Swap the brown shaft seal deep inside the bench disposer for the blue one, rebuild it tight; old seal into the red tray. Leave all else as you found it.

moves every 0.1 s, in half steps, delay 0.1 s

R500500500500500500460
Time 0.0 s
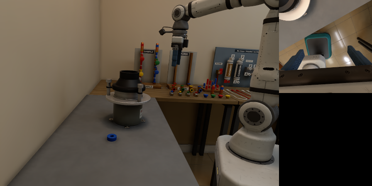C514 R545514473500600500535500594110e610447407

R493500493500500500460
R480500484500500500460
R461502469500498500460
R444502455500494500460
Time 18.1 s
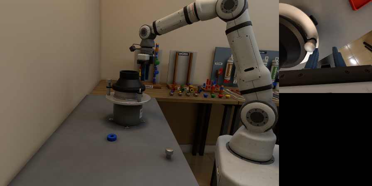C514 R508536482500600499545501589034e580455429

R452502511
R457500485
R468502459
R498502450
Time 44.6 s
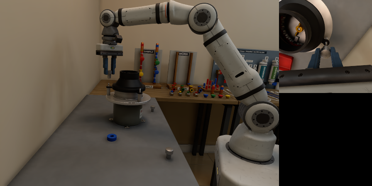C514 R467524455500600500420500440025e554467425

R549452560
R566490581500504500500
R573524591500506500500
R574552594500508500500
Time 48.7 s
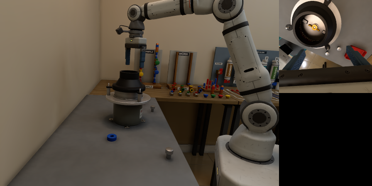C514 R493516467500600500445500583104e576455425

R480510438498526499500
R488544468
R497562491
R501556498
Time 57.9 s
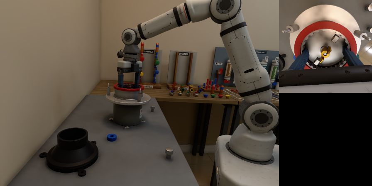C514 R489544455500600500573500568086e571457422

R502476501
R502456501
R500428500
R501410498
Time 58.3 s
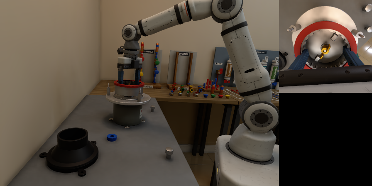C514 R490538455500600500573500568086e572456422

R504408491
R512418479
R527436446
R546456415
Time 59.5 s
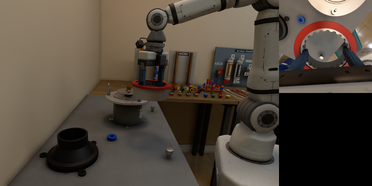C514 R513537411499600500573500568087e600447406

R505628493
R503624499
R502610501
R500590500
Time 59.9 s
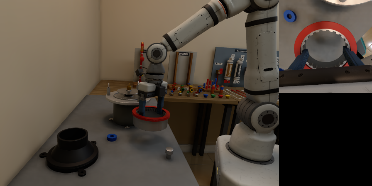C514 R513563410500600500573500568087e588450407

R500564500
R503542499
R503526499
R502518501
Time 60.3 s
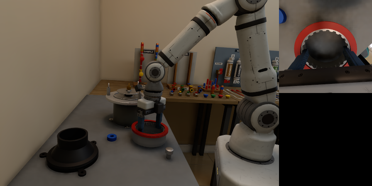C514 R513574410500600500573500568087e581451407

R499508502
hold
hold
R500506500
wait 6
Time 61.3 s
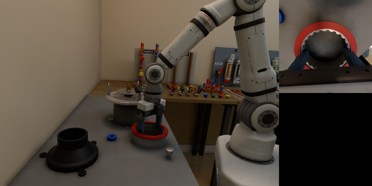C514 R513575410500600500573500568087e580452407

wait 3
R500506500500500500490
R500504500500500500490
R500504500500500500490
R500498500500500500460
R503480499500500500460
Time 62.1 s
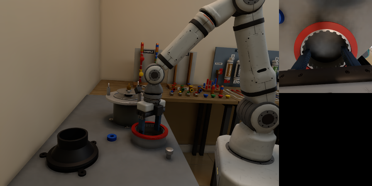C514 R513575410500600500573500568074e580452407

R502458501
R499430502502502501500
R495410507500506500500
R488394521500518500500
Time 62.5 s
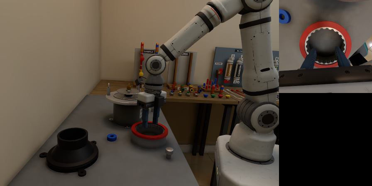C514 R513565410500600500574500567043e586450407

R478388543501530498500
R466394564501540498500
R458406580500544500500
R451422593500544500500
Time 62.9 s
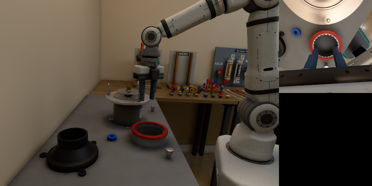C514 R506539423500600500589500545037e593449409

R446436601500544500500
R441452608500544500500
R443468609500542500500
R452494596501532498500
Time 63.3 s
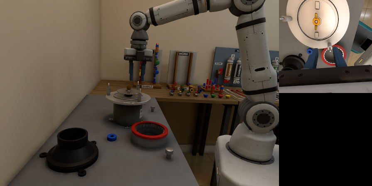C514 R496528442500600500598500518037e585451414

R462518573501520498500
R477546540
R493562514502502501500
R500556500
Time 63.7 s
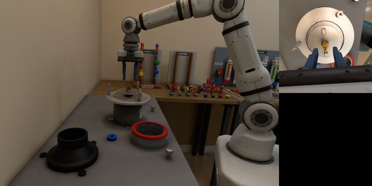C514 R490536455501600500600499505037e573456421

R500540500
R500520500
hold
hold
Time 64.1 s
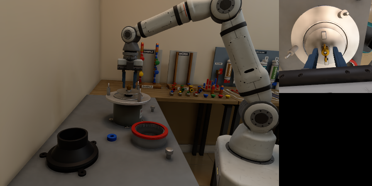C514 R489541455501600500600499505037e572456422

hold
R500500500500500500463
hold
hold
hold
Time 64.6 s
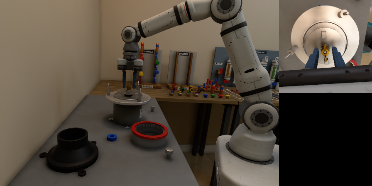C514 R489541455500600500600500505029e572456422

hold
hold
R503500499500492500500
R503500499500456500500
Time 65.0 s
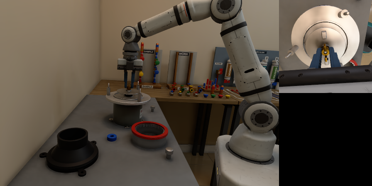C514 R489541455500600500600500505018e572456422

R503500499500416500500
R503500499500394500500
R503500499500388500500
R503500499500390500500
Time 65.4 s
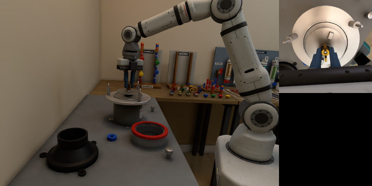C514 R489541455500600500579500561018e572456422

R503500499500398500500
R503500499500434500500
R503500499500474500500
hold
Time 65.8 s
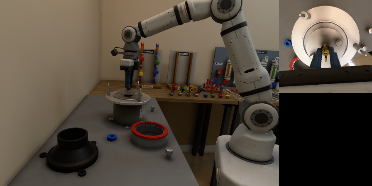C514 R489541455500600500533500594018e572456422

hold
R503498499500500500524
hold
R503496499
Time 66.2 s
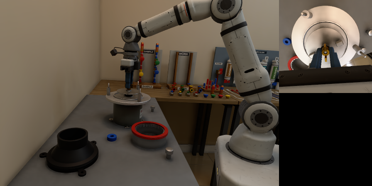C514 R489541455500600500531500595019e572456422

R506494502
R527488506
R550482515
R546484532
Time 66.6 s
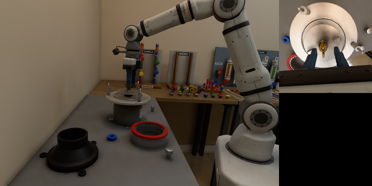C514 R495539457500600500531500595042e577454421

R521494548
R485500550
R459500542
R442500518
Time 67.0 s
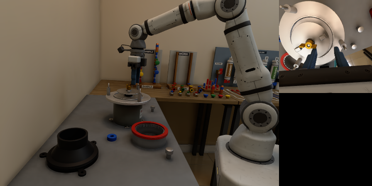C514 R495538465500600500531500595043e576455424

R440500493
R460500466
R488500451
R521498451
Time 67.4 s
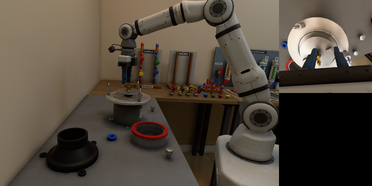C514 R486538462500600500531500595042e568459426

R546498461
R561498486
R559498513
R533500540
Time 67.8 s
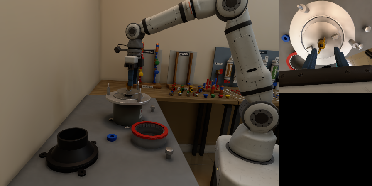C514 R495538456499600500531500595043e576455421

R506500552
R472500549
R449500533
R439500504
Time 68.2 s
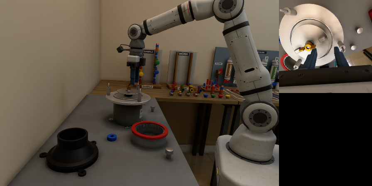C514 R494538466500600500531500595043e575455424

R447500478
R474498456
R504498447
R536498454
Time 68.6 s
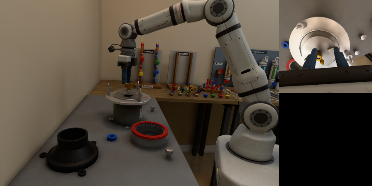C514 R486538459500600500531500595042e569458424

R557498473
R561498503
R549498528
R519500547
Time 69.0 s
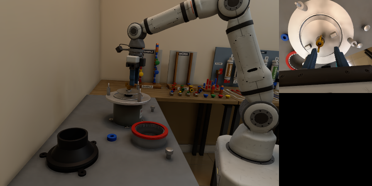C514 R496537458499600500531500595043e577454421

R488500553
R457500541
R440500520
R444500491
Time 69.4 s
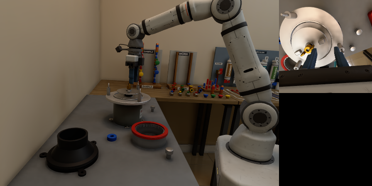C514 R492537466500600500531500595042e574456425

R459500467
R490500450
R520498449
R549498463
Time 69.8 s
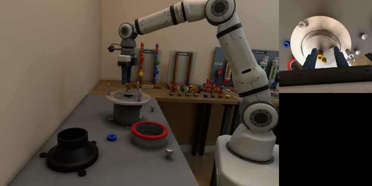C514 R487537458500600500531500595042e571457423

R563498485
R556498514
R535498538
R501500552
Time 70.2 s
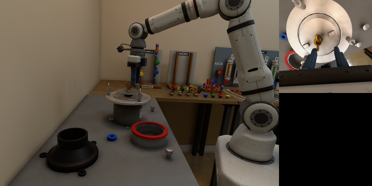C514 R497537459499600500531500595043e578454421

R472500551
R447500532
R438500506
R451500476
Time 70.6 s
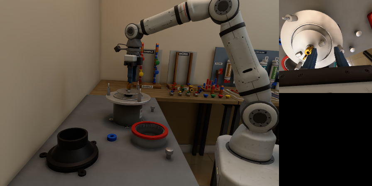C514 R490537467500600500531500595042e572457426

R475500454
R509498448
R534498453
R557498476
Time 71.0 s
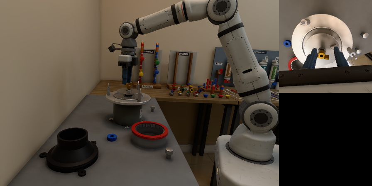C514 R487537458500600500531500595042e570458424

R557498495
R510502500
R462508491
R461516490
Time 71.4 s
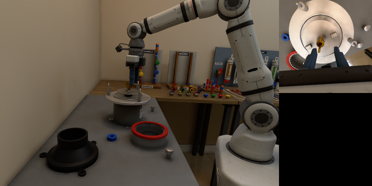C514 R493537456499600500531500595042e577454421

R485518497
R500510500
hold
hold
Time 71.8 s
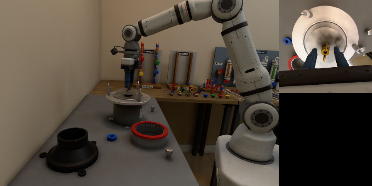C514 R489540455500600500531500595042e572456422

hold
R502500501500500500460
R500500500500500500460
R500500500500500500460
hold
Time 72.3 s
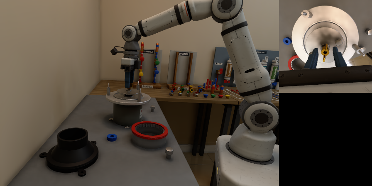C514 R489540455500600500531500595032e572456422

hold
hold
R502496501
R500482500
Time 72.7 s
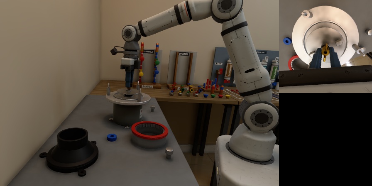C514 R489540455500600500531500595019e572456422

R498466499
R492450490
R481444478
R458462452
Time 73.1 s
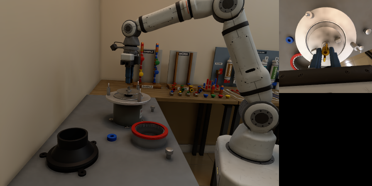C514 R488532454500600500531500595019e573456420

R436490430
R427524419
R429548420
R434566423
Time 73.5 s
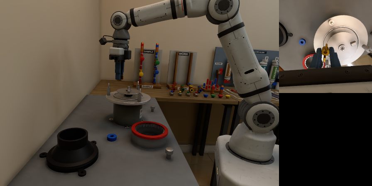C514 R477531441500600500531499595019e566459418

R437580428
R447592440
R454602450
R465610459
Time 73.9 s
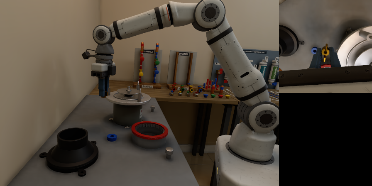C514 R464547426500600500531500595019e553466414

R474610468
R483598479
R489580488
R495556494
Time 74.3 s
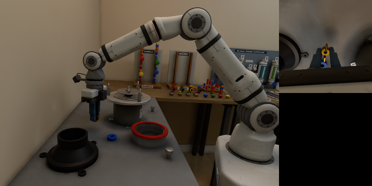C514 R457570419500600500531500595019e542475412

R499538497
R500526500
R500520500
R500512500
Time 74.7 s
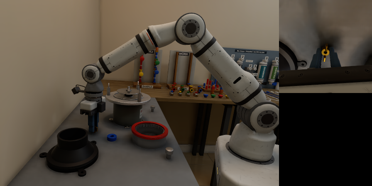C514 R457580418500600500531500595019e539478411

hold
hold
R500506500500500500540
R500504500500500500540
R500504500500500500540
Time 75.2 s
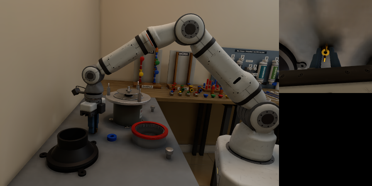C514 R457581418500600500531500595022e538479411

R500498500500500500540
R503494499500500500540
R500492500500500500540
R500480500500500500540
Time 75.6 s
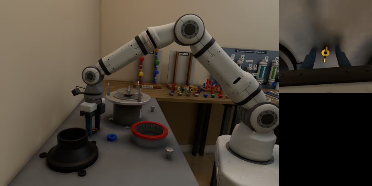C514 R457581418500600500531500595054e538479411

R500460500500500500540
R500434500500500500537
R500412500
R500392500
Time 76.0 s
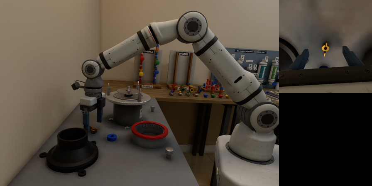C514 R457573418500600500531500595090e541476411

R503380502500498500500
R513378513500492500500
R526384530500486500500
R544402552500482500500
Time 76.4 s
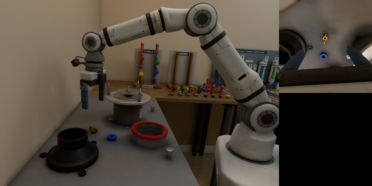C514 R458545420500600500528500596109e551468412

R562424569501478498500
R575448582499476497500
R579468590500476500500
R583486595500476500500
